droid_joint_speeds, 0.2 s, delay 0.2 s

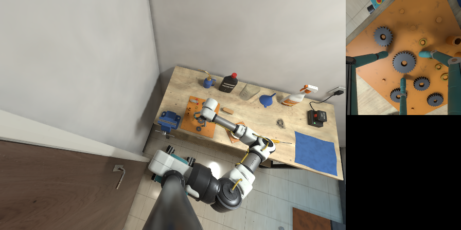R joints 66 30 -90 115 66 -88 53, 462 -20 26, 0 0 -100, 84 54 0, 84, tips 0 -48 199, 42 25 199, -42 24 199. Torso joints 497. Base. Camera 27 20 1096, 32 17 -93, 46 -89 0

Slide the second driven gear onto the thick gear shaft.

[0.00, 0.00, 0.00, 0.00, 0.00, 0.00, 0.00, 0.60, 0.000, 0.017, 0.000, -0.016, -0.007, 0.000, 0.015, -0.014, 0.000, 0.000, 0.000, 0.000, 0.00]
